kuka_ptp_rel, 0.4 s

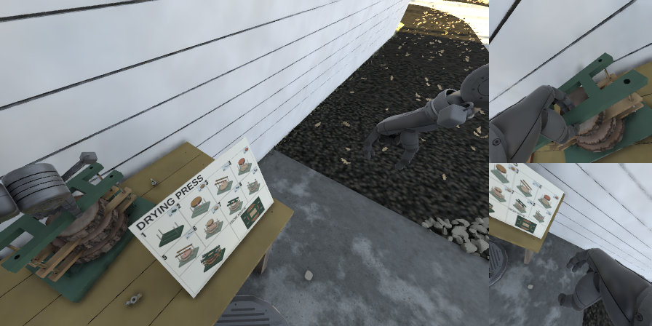R joints 86 79 -72 108 96 -79 -6, 399 -369 337, -17 -12 -98, 80 56 -21, 54, tips 15 12 124, 24 81 126, 6 81 126, -10 40 66, -21 39 60. L joints 81 85 -96 126 42 -92 111, 352 458 210, 3 4 -100, -43 -90 -5, 24, tips 14 -26 124, 23 -65 126, 6 -66 125, -10 -43 56, -22 -42 51. Torso joints 394. Base. Camera 70 -3 685, 68 -3 -73, -4 -100 0

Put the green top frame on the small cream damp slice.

L: PTP_REL {A1 -0.79, A2 -0.34, A3 -0.42, A4 -0.39, A5 -0.73, A6 0.67, A7 0.68}
L: GRIP(9.2)
